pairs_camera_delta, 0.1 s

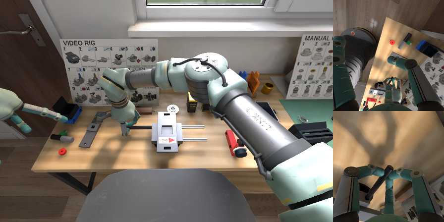R -161 69 649, 0 65 76, -6 -76 65, 7, tips 0 -18 132, 4 6 132, -7 6 131. L -402 56 444, 0 65 76, -78 -48 41, 120, tips 0 6 145, 86 -49 137, -86 -49 138. Base. Head -1 49. Camera 566, 0 -65 -76

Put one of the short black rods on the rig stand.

R: position x=+7 y=-1 z=+0 rotation rx=+0.0 ry=+1.8 rz=-0.2 grip=-3 thumb thumb_x=+0 thumb_y=+16 thumb_z=-9 index index_x=-15 index_y=-17 index_z=-19 middle middle_x=+17 middle_y=-14 middle_z=-20 | L: position x=+0 y=+0 z=+0 thumb thumb_x=+0 thumb_y=+0 thumb_z=+0 index index_x=+1 index_y=+0 index_z=+0 middle middle_x=+0 middle_y=+0 middle_z=+0 | base forward=+0 left=+0 turn_left=+0.0
